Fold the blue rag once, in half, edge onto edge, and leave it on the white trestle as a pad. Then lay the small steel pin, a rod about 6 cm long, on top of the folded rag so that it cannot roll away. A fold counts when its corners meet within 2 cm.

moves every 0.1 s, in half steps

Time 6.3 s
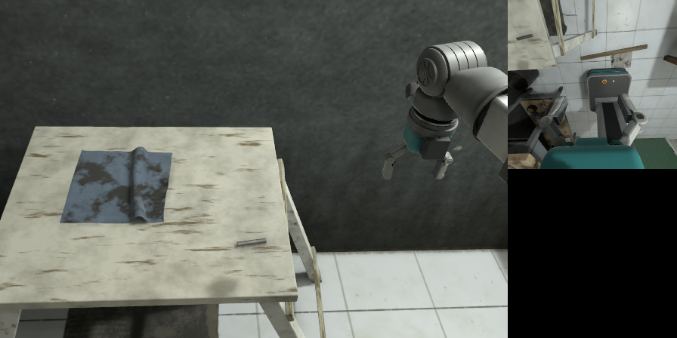C542 R571637406500600500600500507070e580588384

R500500500500500500466
R488500504
R471500508
R444500516
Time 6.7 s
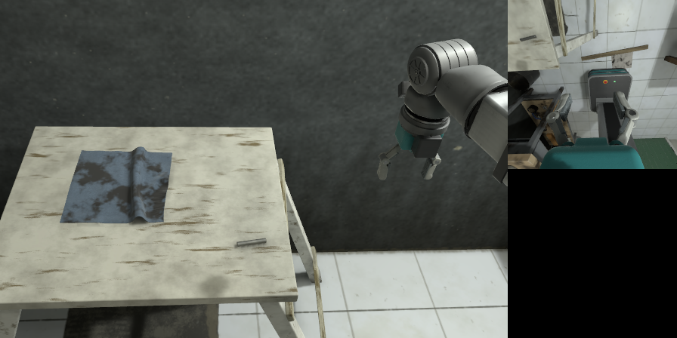C542 R567637408500600500600500508055e578588384

R421500524500502500500
R405500530
R401500530500502500500
R403500528
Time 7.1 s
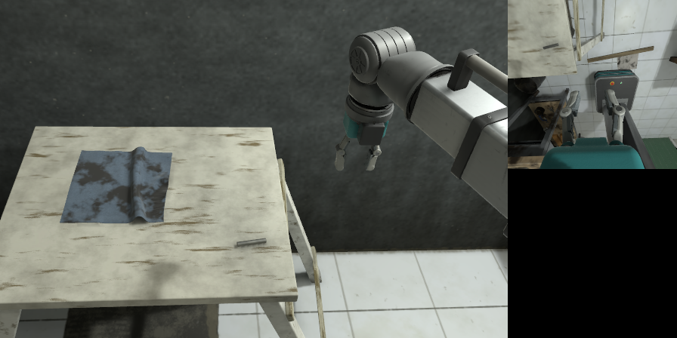C542 R547637413500600500600500506036e561588391

R403500528
R403500530500502502500
R403500530
R403500528500502500500
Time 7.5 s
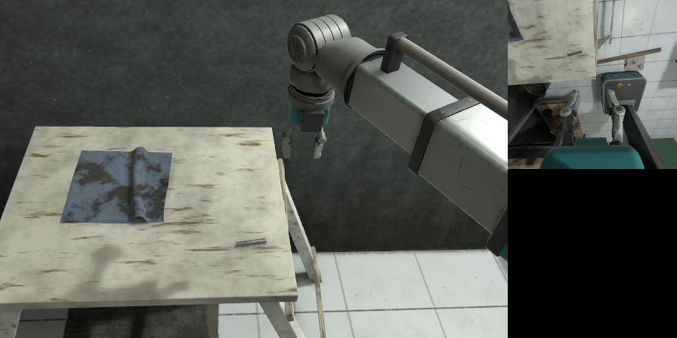C542 R526637419500600500600500505036e542588398

R403500528500502500500
R403500528
R403500528500502502500
R405500530
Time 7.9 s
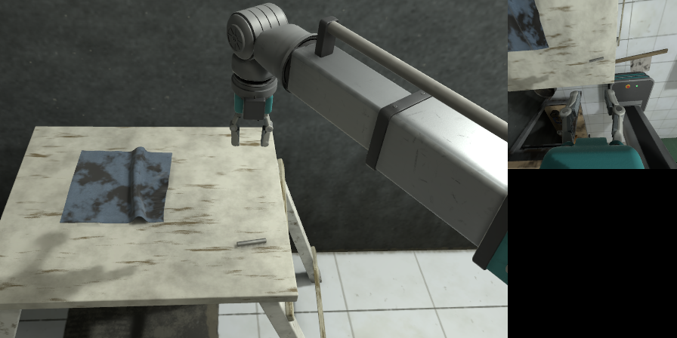C542 R505637425500600500600500504036e522588405

R403500530
R403500528500502500500
R403500528
R403500528
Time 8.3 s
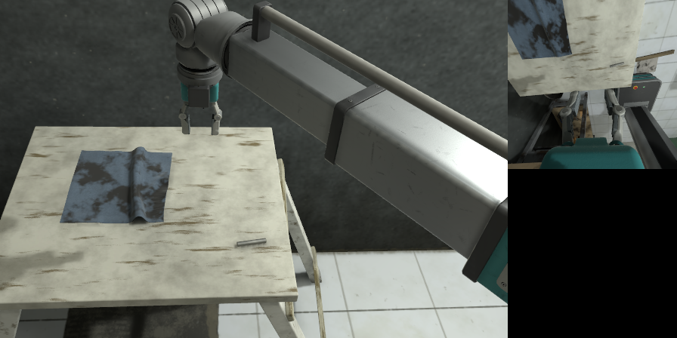C542 R484637431500600500600500502036e503588412

R403500530500502502500
R413500527
R428500522
R450500515
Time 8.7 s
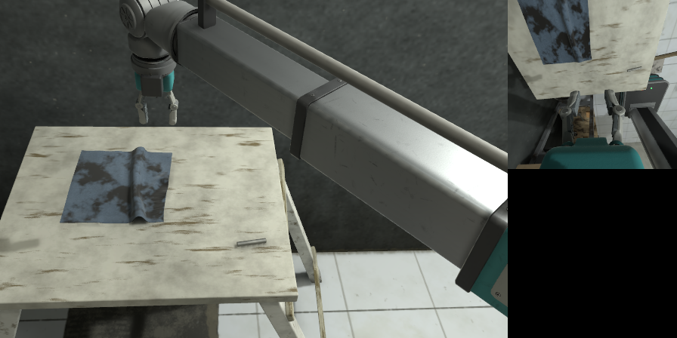C542 R466637437500600500600500502036e485588419

R465500509
R479500505500502500500
R490500503
R498500500500500500500
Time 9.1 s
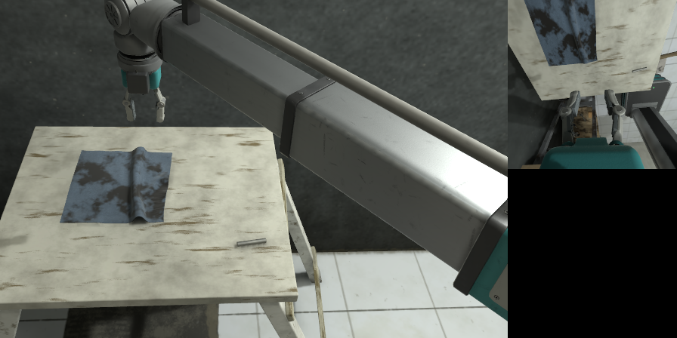C542 R462637438500600500600500501036e480588421

hold
hold
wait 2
R500506500e500506500
R500516500e500516500
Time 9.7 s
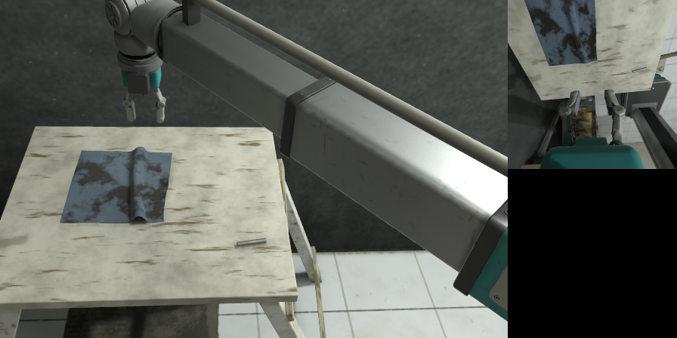C542 R462637437500600500600500501036e480589420

R500528500e500528500
R500538500e500538500
R500546500e500544500
R500554500e500546500
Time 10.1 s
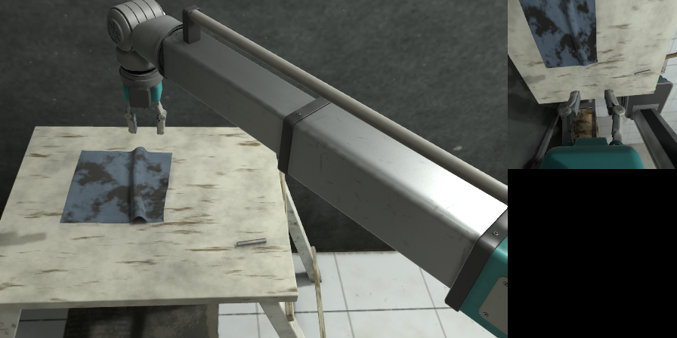C542 R462644437500600500600500501036e480596420

R500560500e500544500
R500556500e500544500
R500558500e500544500
R500558500e500544500
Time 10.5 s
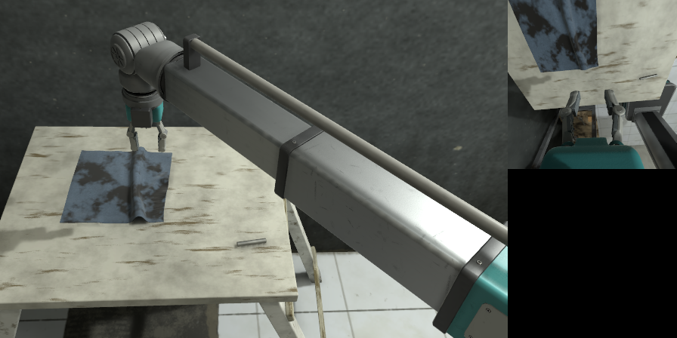C542 R462655437500600500600500501036e480606420

R500556500e500544500
R500556500e500544500
R500558500e500544500
R500558500e500544500
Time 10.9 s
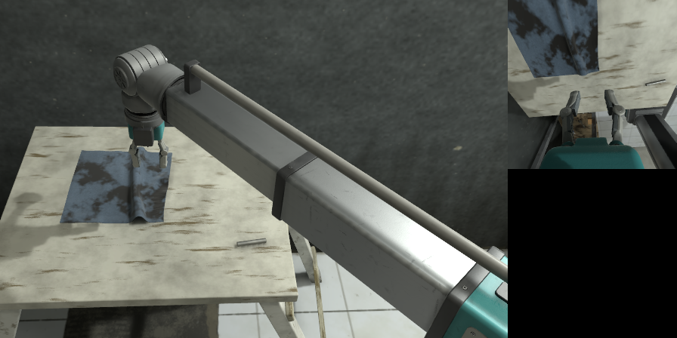C542 R462664438500600500600500501036e480616420

R500556500e500544500
R500556500e500544500
R500556500e500544500
R500558500e500544500
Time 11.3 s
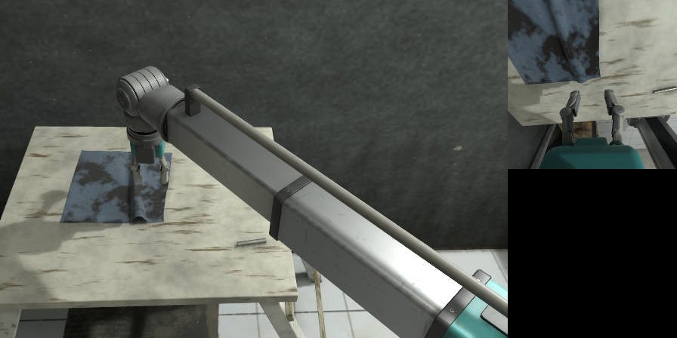C542 R462674438500600500600500501036e480626420

R500558500e500544500
R500556500e500544500
R500554500e500544500
R500548500e500544500
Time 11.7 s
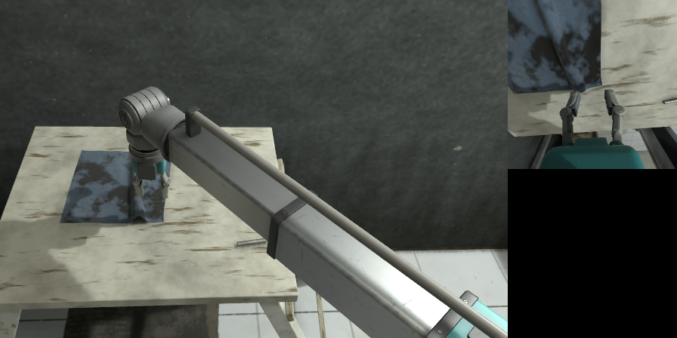C542 R462685438500600500600500501036e480636420

R500536500e500536500
R500520500e500520500
hold
hold
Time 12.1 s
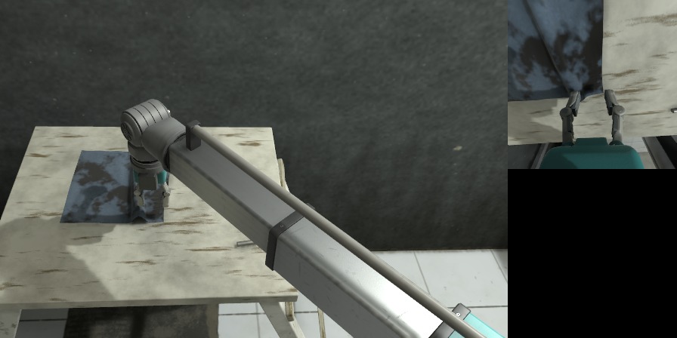C542 R462690438500600500600500501036e480641421

R505498509500500502500
R509500519
R512500527501500504500
R512500527501500504500
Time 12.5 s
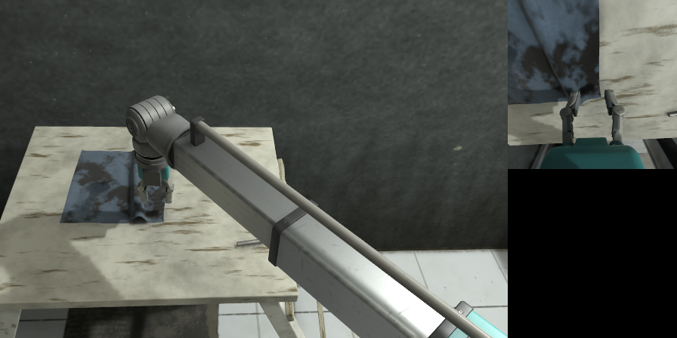C542 R464690441498600500600502501036e482641424

R511500523499500504500
R506500515
R503500508
R501500504
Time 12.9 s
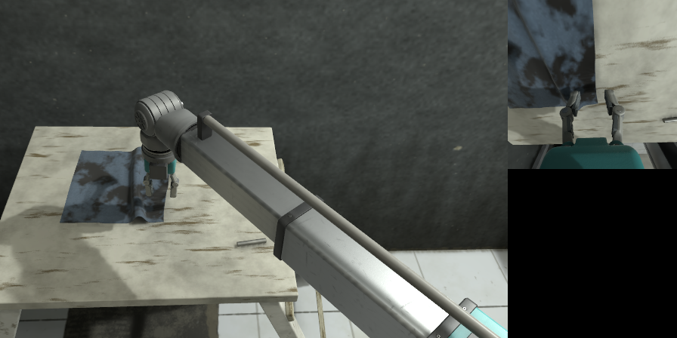C542 R465690445496600500600504501036e484641427

hold
R500500500
hold
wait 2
R500510500e502510498
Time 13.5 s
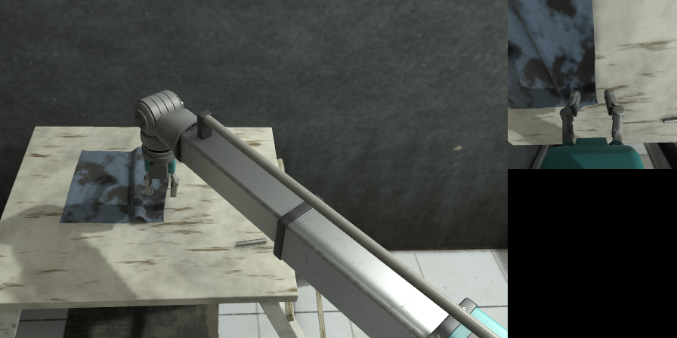C542 R465690445496600500600504501036e484641427

R500526500e502526498
R500536500e502536498
R500534500e502534498
R500520500e502522498
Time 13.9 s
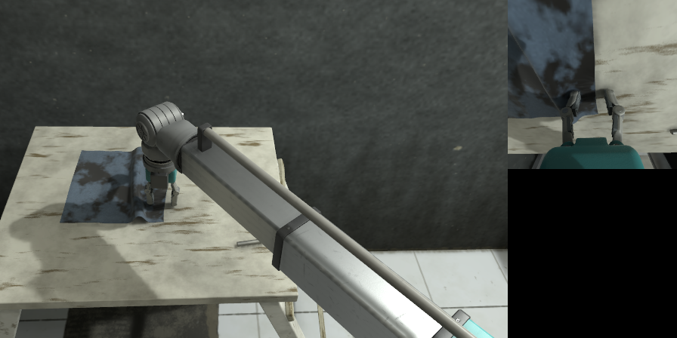C542 R465697445496600500600504501036e484647427

hold
hold
R500500500500500502464
hold
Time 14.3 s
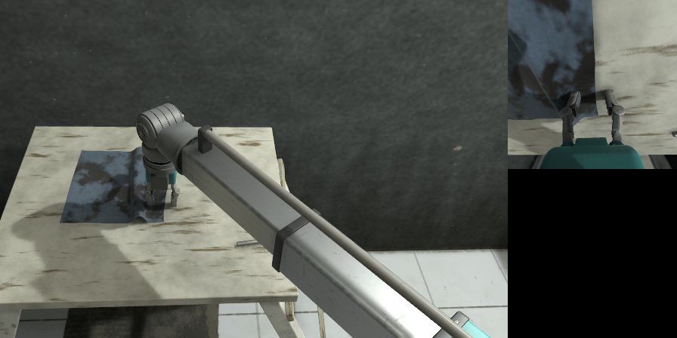C542 R465697445496600500600504501034e484648427

hold
hold
R496502499500500500500
hold
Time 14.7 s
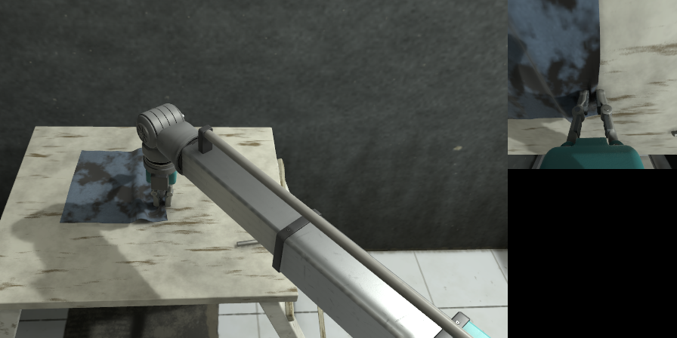C542 R465697445496600500600504501010e484648427

hold
hold
hold
hold
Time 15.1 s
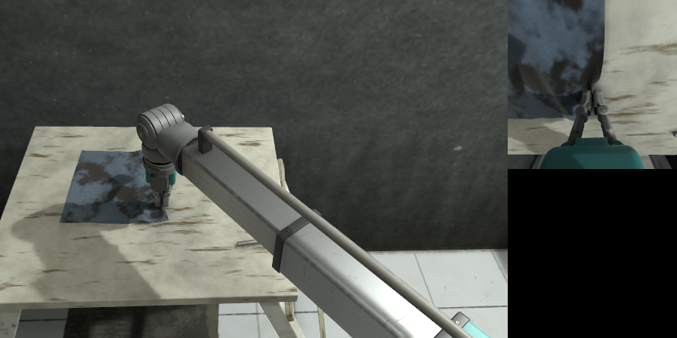C542 R465697445496600500600504501002e484649427

R500500502499500508500
R496498503499500518500
R492494501498500529500
R490488499497500535500
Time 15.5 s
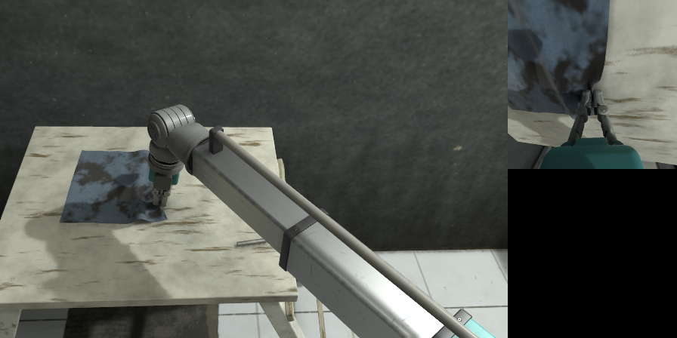C542 R464696445480598499598520501002e489648427

R490484497497500537500
R486480500498500539500
R482474499498500539500
R482470499496500539500
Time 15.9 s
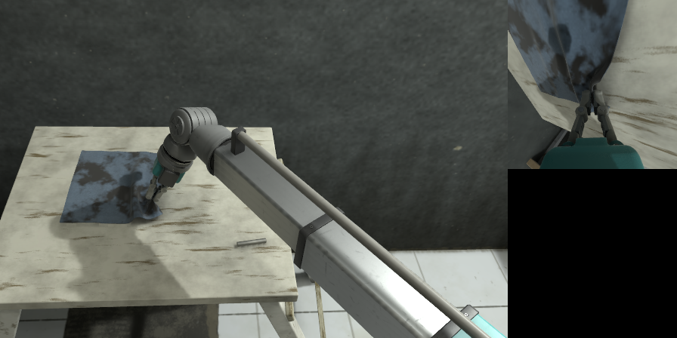C542 R460692444454589496589546500002e498648428

R477468497495500537500
R475464498497500537500
R467460497498500539500
R459456496498500539500
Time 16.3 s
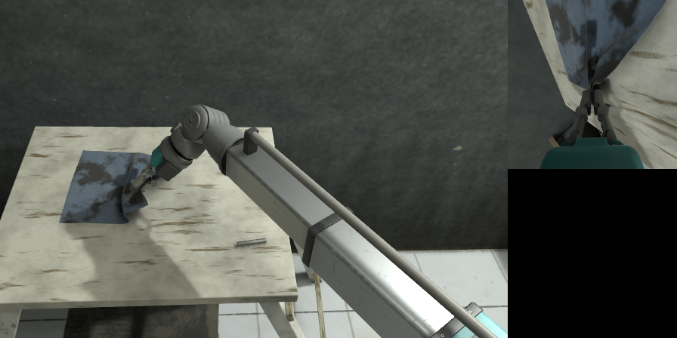C542 R454684444432573494573568498002e503648428

R441458494497498535500
R424466493498498527500
R414492492499500506500
R418520492502500486500
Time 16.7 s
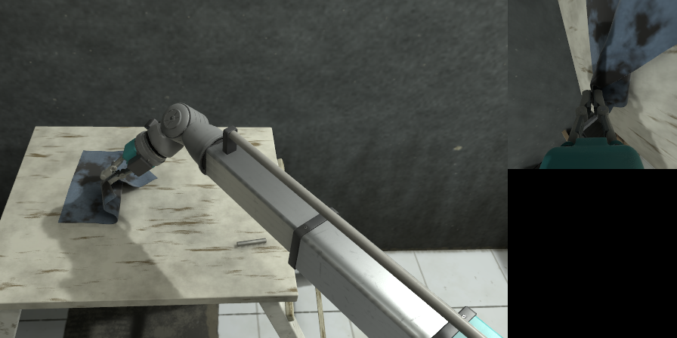C542 R438680442424565493565576498002e494648428

R435536495502500471500
R451542497503500465500
R465542497502500461500
R471538496504500461500
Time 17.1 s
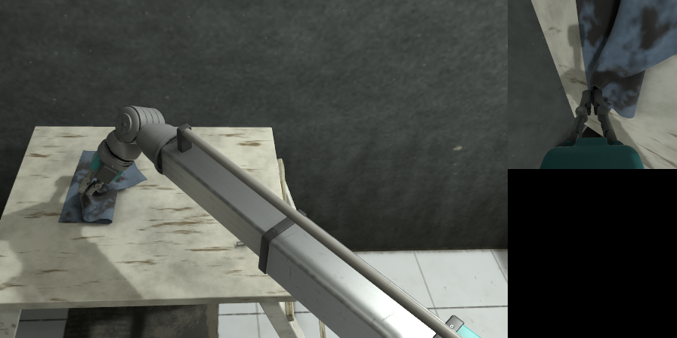C542 R428689441443582494582557500002e476648427

R477534497505500463500
R480530499503502463500
R484522498501502467500
R490516497502500475500
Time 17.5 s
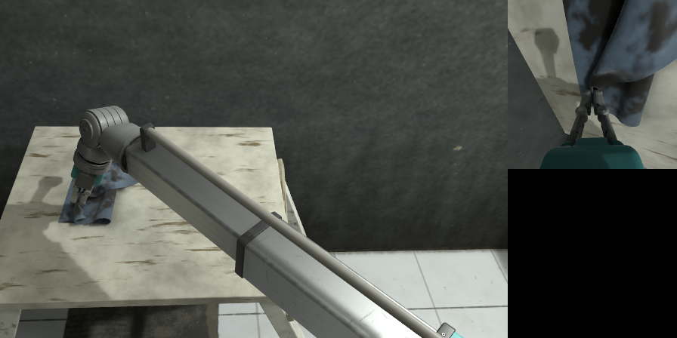C542 R424694441465594497594535500002e461648426

R496508499502498484500
R496504499501500490500
R498502500
hold
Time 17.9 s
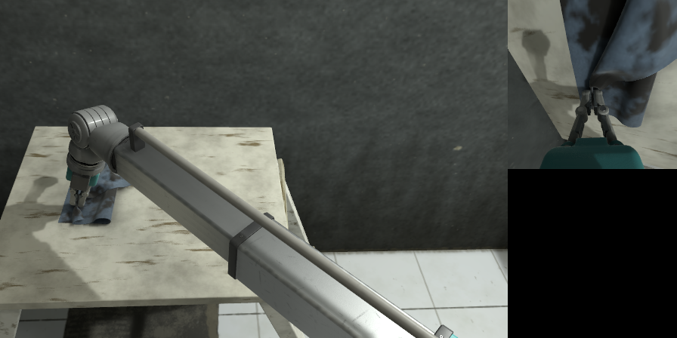C542 R423695441471596497596529501002e456648426

hold
R500500500500500500526
hold
hold
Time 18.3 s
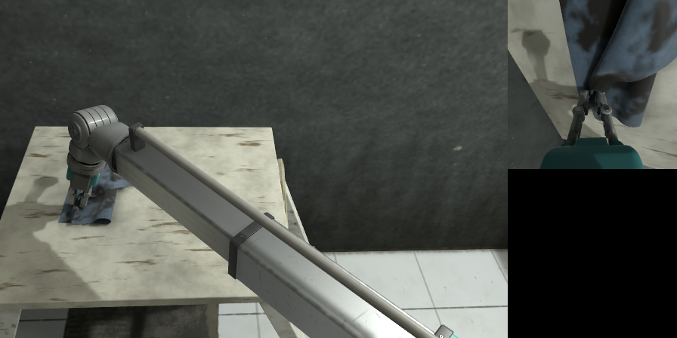C542 R423695441471596497596529500012e456648426

hold
hold
hold
hold
hold
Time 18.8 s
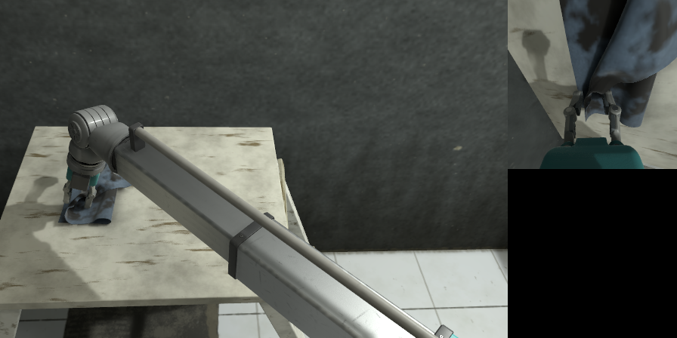C542 R423695441471596497596529500028e456648426

R500494500
R500482500e500482500
R500464500e502468500
R500452500e502456500
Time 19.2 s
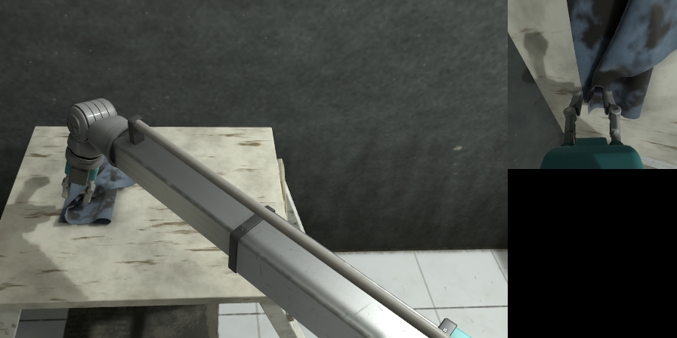C542 R423690441471596497596529500028e456645426

R500450500e502454500
R500456500e500458500
R500470500e500472500
hold
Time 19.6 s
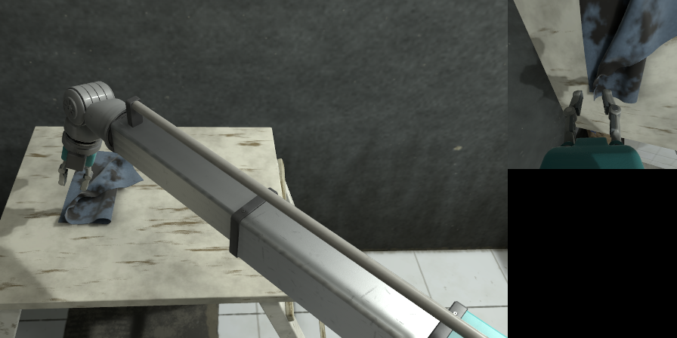C542 R423682441471596497596529500028e456636426

hold
hold
hold
R516502510499504496500
R534504523499510492500
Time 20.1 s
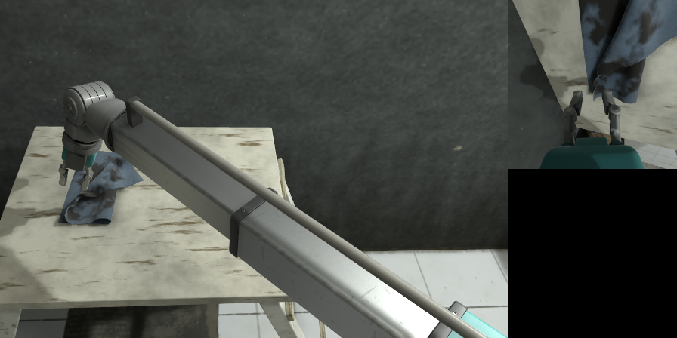C542 R424683441472596498596528499028e457636427

R554506541498518486500
R568506553497524482500
R577506560497526480500
R577506558499526480500
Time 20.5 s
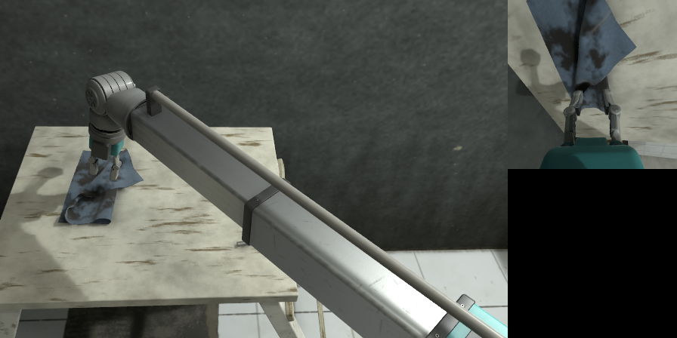C542 R436684451481598499597518486028e464636435

R566504549499522482500
R552502539500518484500
R536500527500512488500
R525500519501508494500
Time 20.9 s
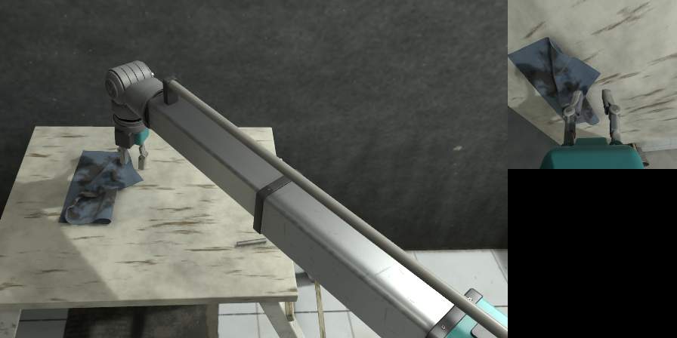C542 R449685460494600501596506471028e469636443

R514498510
R507498503500502498500
hold
R500500500
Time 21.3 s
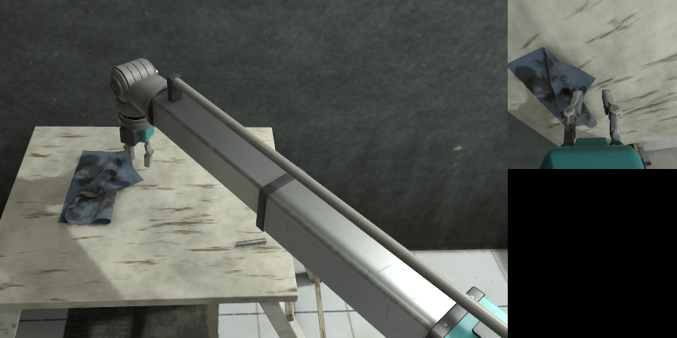C542 R452685462496600501595504468028e470636444

hold
hold
R500504500
R500518500e500518498
R500536500e500534498
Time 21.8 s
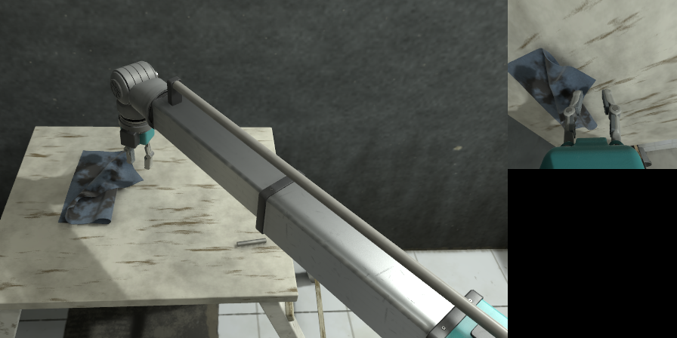C542 R452687462496600501595504468028e470637444

R500548500e500544498
R500548500e500546498
R500542500e500542498
R500528500e500528498
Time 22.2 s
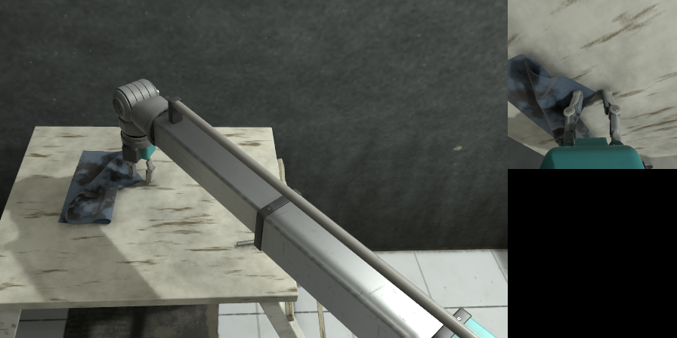C542 R451697462496600501595504468028e470647444

hold
hold
hold
hold
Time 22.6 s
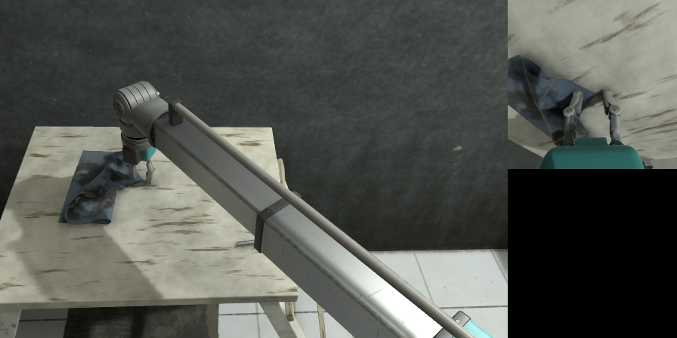C542 R452697462496600501595504468028e470648444

R500500500500500500472
hold
hold
hold
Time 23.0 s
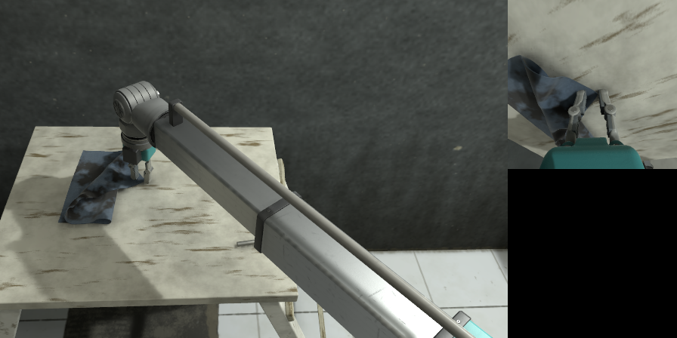C542 R451697462496600501595504468014e470648444

R500502500
hold
hold
hold
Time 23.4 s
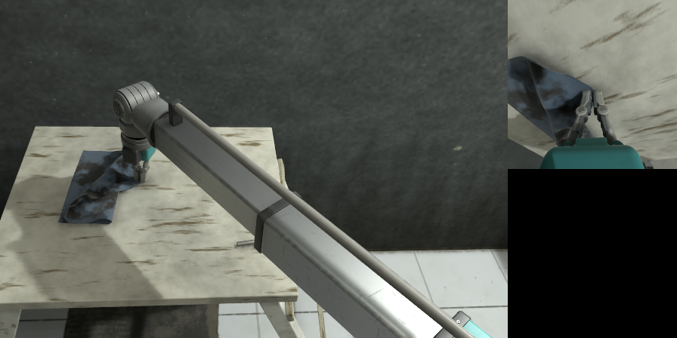C542 R451697462496600501595504468001e470648444

hold
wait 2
R498500502505502507500
R494498503509504517500
R491494505514504524500
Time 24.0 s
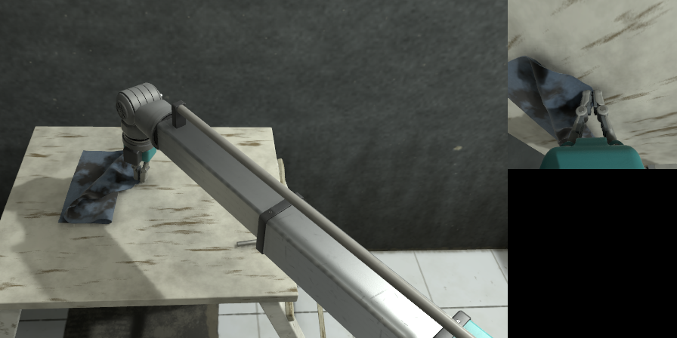C542 R451697463490599504594511467001e473648443

R487490508516504530500
R485484508517506534500
R483478509517506536500
R477474511517506536500
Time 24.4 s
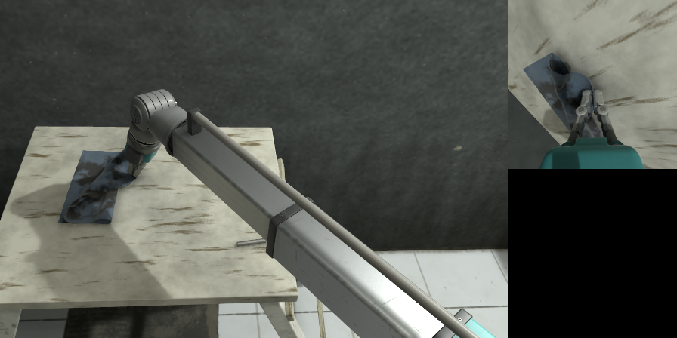C542 R447694464468593517587536467001e480648438

R472470516515506536500
R463468522515506534500
R453466527513508533500
R434476534507512523500
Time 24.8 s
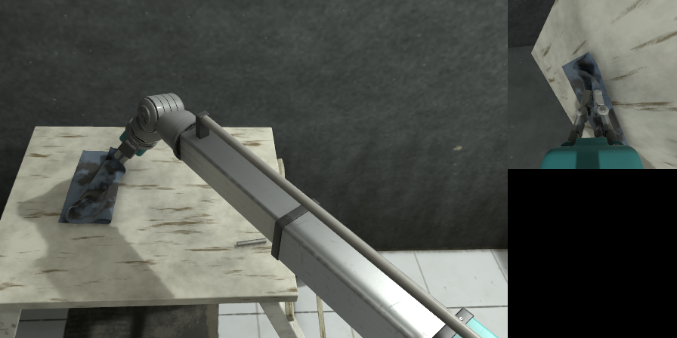C542 R440687469447580528573560468001e482648437

R421490542499514510500
R427510539495514491500
R444524530492512475500
R458530520489512467500
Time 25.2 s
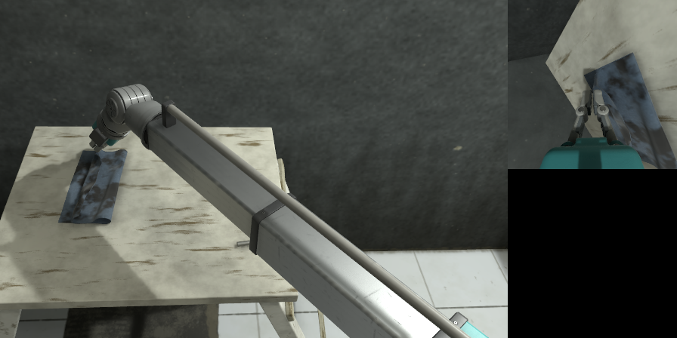C542 R425689476453583531572556459001e465648444

R470530514485510468500
R481522509486508472500
R487516506489506477500
R494508503492504485500
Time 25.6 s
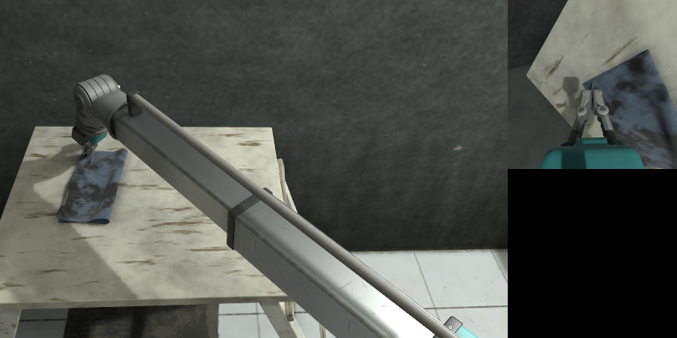C542 R420694479473593525579536450001e451648449

R496506503495502493500
hold
R500500500
hold
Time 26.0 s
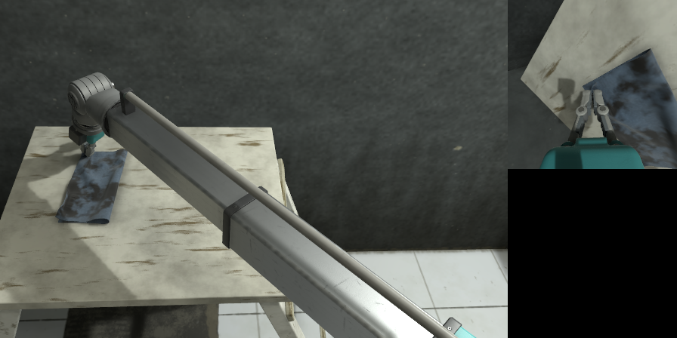C542 R419695479477594523579533449001e449649451

hold
R500498500500500500514
R498498500
R495500505
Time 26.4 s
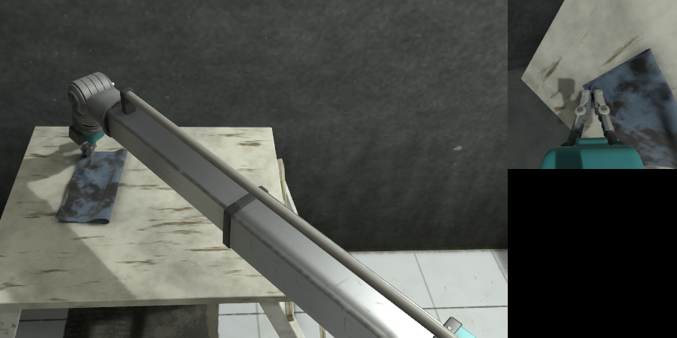C542 R419694479476594524579533449006e449648451

R487500508
R484500512
R480498513
R484500512
